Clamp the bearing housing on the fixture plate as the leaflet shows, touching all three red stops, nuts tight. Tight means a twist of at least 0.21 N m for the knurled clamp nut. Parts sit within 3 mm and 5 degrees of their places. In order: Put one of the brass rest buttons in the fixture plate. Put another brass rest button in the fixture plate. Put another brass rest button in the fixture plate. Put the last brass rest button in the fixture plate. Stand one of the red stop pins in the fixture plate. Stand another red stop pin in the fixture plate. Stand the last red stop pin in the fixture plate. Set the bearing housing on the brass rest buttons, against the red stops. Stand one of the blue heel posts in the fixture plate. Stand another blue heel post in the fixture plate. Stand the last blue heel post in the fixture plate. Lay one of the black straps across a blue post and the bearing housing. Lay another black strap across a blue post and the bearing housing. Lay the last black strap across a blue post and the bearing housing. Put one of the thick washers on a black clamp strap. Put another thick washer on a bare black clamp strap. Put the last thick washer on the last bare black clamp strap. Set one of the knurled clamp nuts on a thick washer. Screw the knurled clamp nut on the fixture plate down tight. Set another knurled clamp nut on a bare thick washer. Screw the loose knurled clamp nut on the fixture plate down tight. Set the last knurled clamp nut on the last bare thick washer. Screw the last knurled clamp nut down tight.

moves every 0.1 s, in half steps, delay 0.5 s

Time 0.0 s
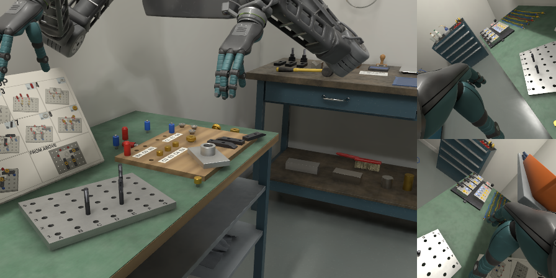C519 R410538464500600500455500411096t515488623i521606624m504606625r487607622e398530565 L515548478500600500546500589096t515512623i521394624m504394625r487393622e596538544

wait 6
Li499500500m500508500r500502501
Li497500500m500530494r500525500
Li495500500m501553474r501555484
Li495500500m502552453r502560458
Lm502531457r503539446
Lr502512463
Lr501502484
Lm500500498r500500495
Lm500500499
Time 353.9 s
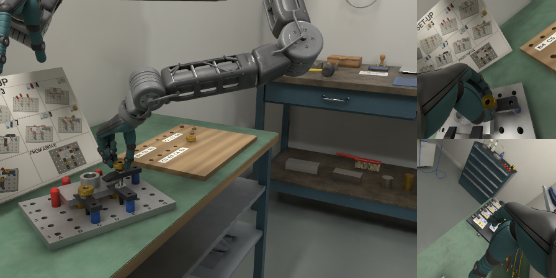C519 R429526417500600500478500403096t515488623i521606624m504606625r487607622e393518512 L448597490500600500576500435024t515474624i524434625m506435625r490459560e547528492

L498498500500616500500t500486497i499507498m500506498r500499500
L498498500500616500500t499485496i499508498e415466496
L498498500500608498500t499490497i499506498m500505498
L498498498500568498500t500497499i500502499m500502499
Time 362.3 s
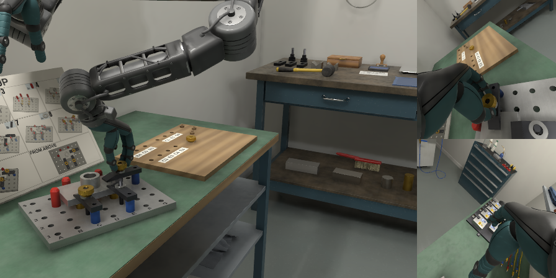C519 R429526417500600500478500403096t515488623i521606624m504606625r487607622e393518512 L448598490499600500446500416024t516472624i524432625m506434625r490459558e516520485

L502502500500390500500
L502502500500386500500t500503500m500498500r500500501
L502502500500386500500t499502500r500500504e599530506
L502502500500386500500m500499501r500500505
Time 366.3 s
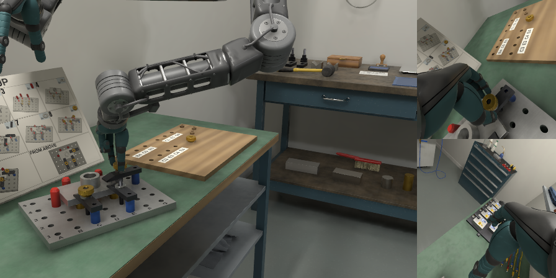C519 R429526417500600500478500402096t515488623i521606624m504606625r487607622e393518512 L448597490500600499546499411036t515479625i523427626m506428625r490460563e536526488

L498500500500590500500
L496498500500612502500t501487496i499507498m500504499r500500497
L496496502502618502500t500487497r500500497
L496496502502618500500t499487497i499509498m499505499
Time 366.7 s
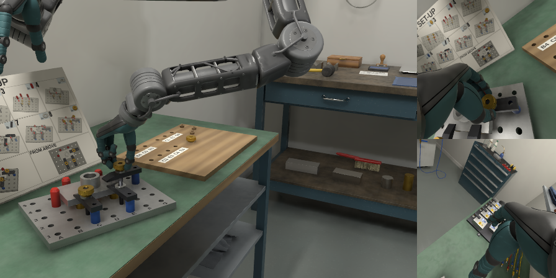C519 R429526417500600500478500402096t515488623i521606624m504606625r487607622e393518512 L448597490500600500589500454028t514475625i523432626m506431625r490459566e553530497

L496496500500618498500i499508498r500500497
L496496500500618500500r500499497e393464483
L496496500500618500500
L498496500500618498500t498486496i499509498m500505499r500499497
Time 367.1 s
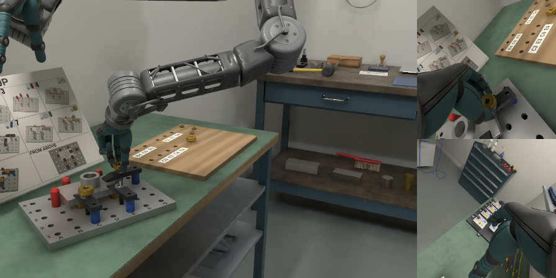C519 R429526417500600500478500403096t515488623i521606624m504606625r487607622e393518512 L448598490499600500536500407025t516473624i524432625m507433624r490459562e537526489

L498496500500610498500t498490498i499507499m500504499r500500499
L498496498500570498500t500497499i500502499m500502499
L498496498500518498500t501501500i500499500m500499500r500500502
L498498498500458500500t500504500i500497500m500497500e516504496
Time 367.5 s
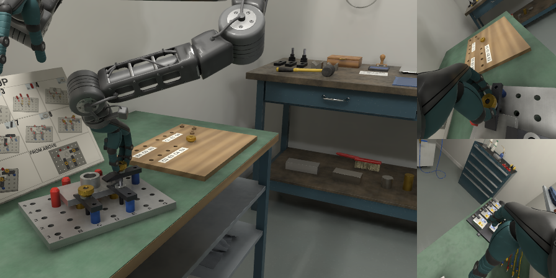C519 R429526417500600500478500403096t515488623i521606624m504606625r487607622e393518512 L448598490499600500455500411024t516472624i524432625m506434624r490459558e516520485

L498498500500412500500t500504500i500496500m500497500r500500501
L502500500500390500500
L502502500500386500500
L502502500500386500500t500502500m500499500r500501503e599530506
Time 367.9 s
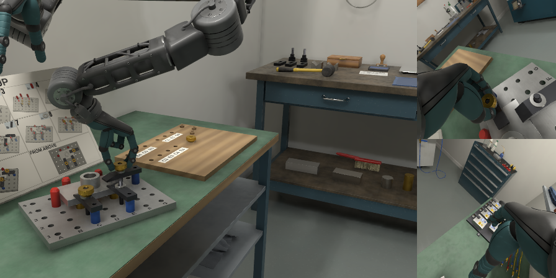C519 R429526417500600500478500403096t515488623i521606624m504606625r487607622e393518512 L448598490500600500418500443025t516473624i524431625m506433625r490458557e507517486

L502502500500386500500t499502500m500498500r500501505
L502502500498384500500r500501506
L502502500498384502500t499496500i499505500m501504500r500500505
L502500502498386502500m501504500r500500503
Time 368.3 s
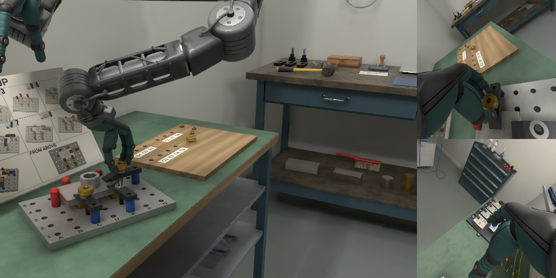C519 R429526417500600500478500403096t515488623i521606624m504606625r487607622e393518512 L448597490500600500466500406033t516476624i524427625m506430625r490458559e515520485

L502500502500394502500i500505500m500504500
L500500502500432502500t500500501i500501500m500499500
L498500502t501495499i500502499m500501499r500500499
L496500500498496500500t501489498i499505499m500504499r500500497
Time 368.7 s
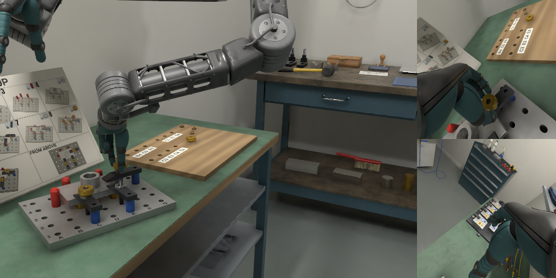C519 R429526417500600500478500402096t515488623i521606624m504606625r487607622e393518512 L448598490501600500547499412036t515478624i524427625m506428625r490460564e536526488

Lt501487497i499505499m500505499
Li499505499m500504499r500500497
Lt501487496i499506498r500500497
L498500502500502500500m500503499
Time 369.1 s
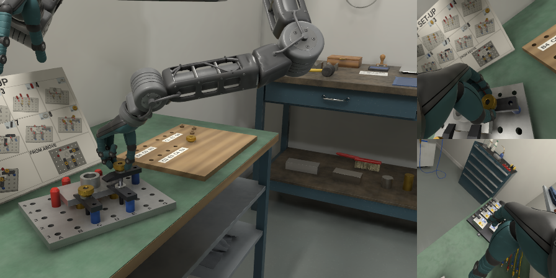C519 R429526417500600500478500402096t515488623i521606624m504606625r487607622e393518512 L448597490500600500589500455029t515475625i524432625m506431625r490460566e554530497

L498500502500512500500t501485496i499508499m500505499r500500497
L498500502500550500500r500499497
L498500502500590500500
L498500502502610500500i499507498r500499497
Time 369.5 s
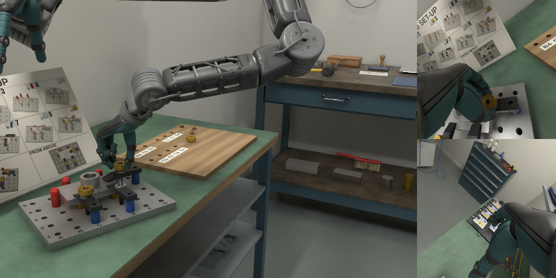C519 R429526417500600500478500403096t515488623i521606624m504606625r487607622e393518512 L448597490500600500589500455025t515474624i523433625m506434624r490459563e554530497

L498500502502614500500
L498500502502616500500t501487497i499506498m500504499r500499498
L498498502500616498500t501488497m500503499e388464476
L498498500500616498500r500499499
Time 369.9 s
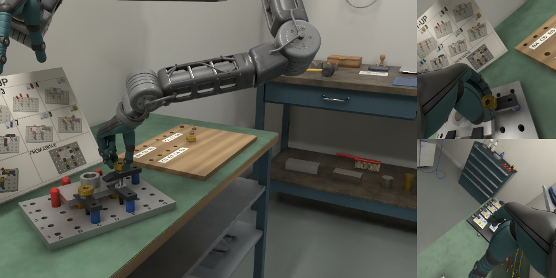C519 R429526417500600500478500403096t515488623i521606624m504606625r487607622e393518512 L448597490500600499576500435024t515474624i523434626m506435624r490459559e551530495

L498498500500616498500t500487497
L498498500500616498500t500487497m500504498
L498498498500608498500t499490498i500506499m500504499
L498498498500568500500t500497500i500502500m500501500
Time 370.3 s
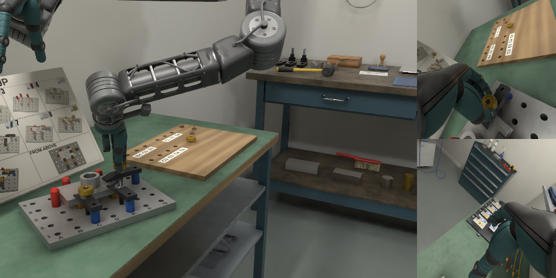C519 R429526417500600500478500403096t515488623i521606624m504606625r487607622e393518512 L448598490499600500494500400025t516474624i523433625m506435624r490458556e525523486

L500498498498518500500t500502500i500499500m500499500
L500498498498458500500t500504500i499498500m500497500e521504493
L500500498498410500500t500505500i499496500m500496500
L502502498498388500500t500504500m500497500
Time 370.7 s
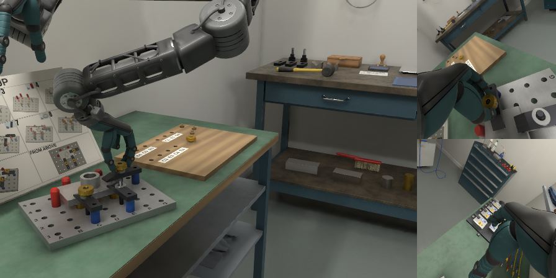C519 R429526417500600500478500403096t515488623i521606624m504606625r487607622e393518512 L448598490500600501430500429024t516473624i523432625m506434624r490457555e511518485

L502502502500386500500
L502502502500386500500t499501500m500498500r500502505e597528506
L502502500500384500500t499501500i501500499r500501505
L502502498500384500500m500498500r500501505
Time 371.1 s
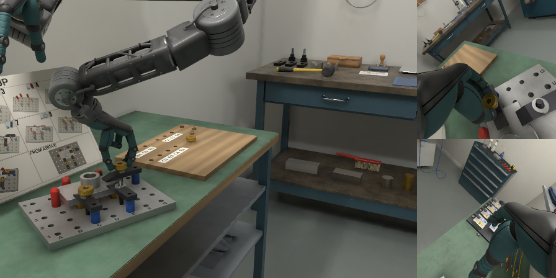C519 R429526417500600500478500403096t515488623i521606624m504606625r487607622e393518512 L448597490500600500431500428030t516475624i524429626m506432625r490457555e508517485

L502502500500386502500t499495500i501506500m500505500r500501507
L502502500498386502500i500504500m500505500
L502500502498394502500i500504500m500505500
L500500502498434502500t500498500m500501500
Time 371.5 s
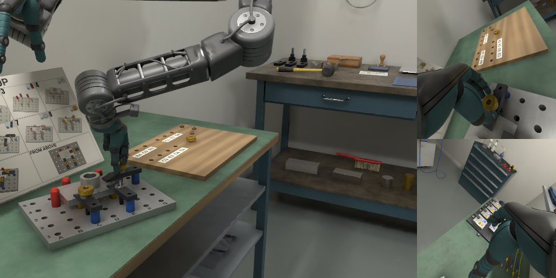C519 R429526417500600500478500402096t515488623i521606624m504606625r487607622e393518512 L448598490500600500506500400035t516479624i523427626m506429625r490458558e525523486

L498500502498484502500t501493498i499504499m500503499r500500499
L496500500500544500500t502486497i499506499m500506498r500500497
L498500500500590500500t502487497
L496498500500612500500t501486497i499505499r500500497
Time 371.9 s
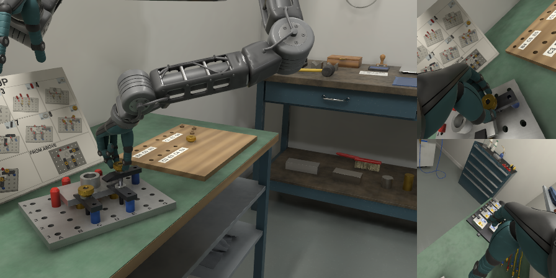C519 R429526417500600500478500402096t515488623i521606624m504606625r487607622e393518512 L448598490501600500578500437028t515475624i524431625m506432625r490460565e547528492

L496498502502616500500t499486496i499506498m499506498r500500497
L496498502502616500500
L496498502502618500500t498486496m500505498r500500497
L498498502500618500500e393464483
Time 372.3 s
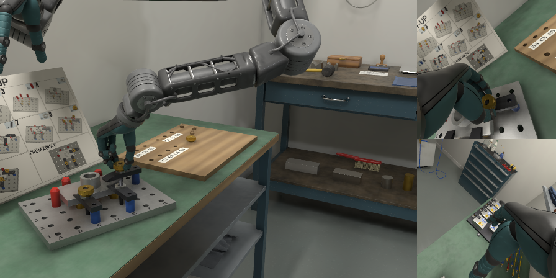C519 R429526417500600500478500402096t515488623i521606624m504606625r487607622e393518512 L449598490500600500577500436025t516474624i523433625m506433625r490460564e551529494

L498498502500618498500t497487496i500508498r500499497
L500496500500618498500
L500496500500610498500t497491498i500506499m500503499
L500498500500570498500t499497500i499502500m500501500r500501501
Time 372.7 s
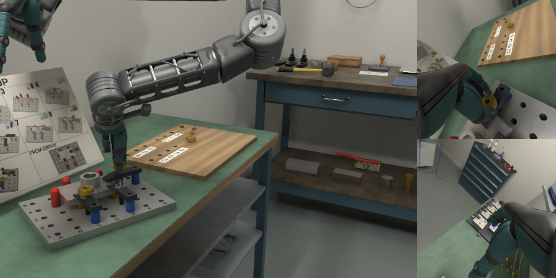C519 R429526417500600500478500403096t515488623i521606624m504606625r487607622e393518512 L448598490499600500506500400025t517473624i523432625m506434625r490460561e531524486

Lt499502500i499499500m500499500
L502500498500492500500t500503500i499497500m500496500
Lt500504500i500496500m500495500
L502500498
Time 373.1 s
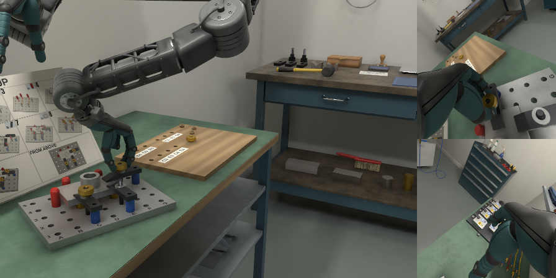C519 R429526417500600500478500403096t515488623i521606624m504606625r487607622e393518512 L448598490499600500430500429024t518472624i524432625m506435625r490459558e511518485

Lt500502500i500500499m500497500r500500501
Lt499502500i500501500r500500504
L500500500500498500500t499503500i501500500m500498500r500500505
L500500500498494500500i500499500r500500505
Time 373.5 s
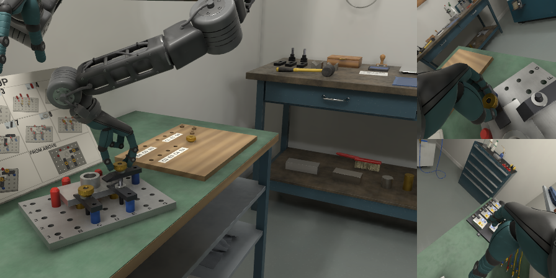C519 R429526417500600500478500403096t515488623i521606624m504606625r487607622e393518512 L448598490500600501419500441029t517475624i523429625m506432625r490460559e507516485

L502500500498490500500t499502500i500499500
L502500500500490500500r500500502
L502500500500480500500
L500500500500444500500t499500500m500499500r500500501
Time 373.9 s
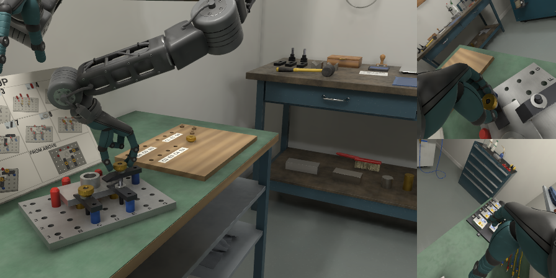C519 R429526417500600500478500403096t515488623i521606624m504606625r487607622e393518512 L448598490500600501420500441034t517478624i523428625m506428625r490460561e507516485

L502500500500410500500
L502502498500394500500e576524499
L502502500500392500500
L500500500500392500500
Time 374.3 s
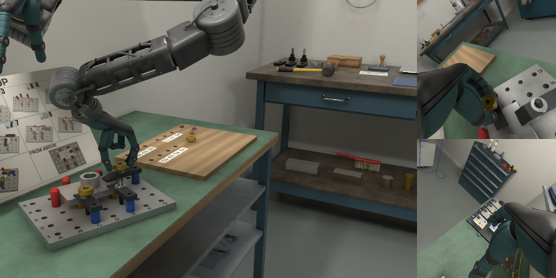C519 R429526417500600500478500403096t515488623i521606624m504606625r487607622e393518512 L448598490500600500426500433038t516480624i524427625m506427625r490460565e509517485

L502500500500392500500
L502502500498390500500
L502502500498390502500
L500502502498392502500e595518539
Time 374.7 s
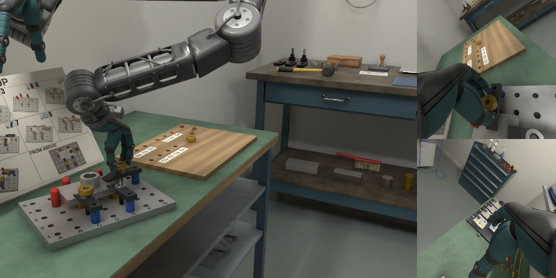C519 R429526417500600500478500402096t515488623i521606624m504606625r487607622e393518512 L448598490500600499477500403038t515480624i524427625m506427625r490460566e518521485

L500500502500406502500
L498498502500444502500
hold
L498500498
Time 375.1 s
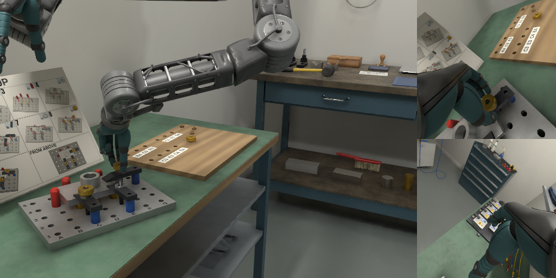C519 R429526417500600500478500402096t515488623i521606624m504606625r487607622e393518512 L449598490501600499553499415038t515480624i524427625m506426625r490460566e539527489

hold
hold
hold
Lt500495500i500505500m500504500
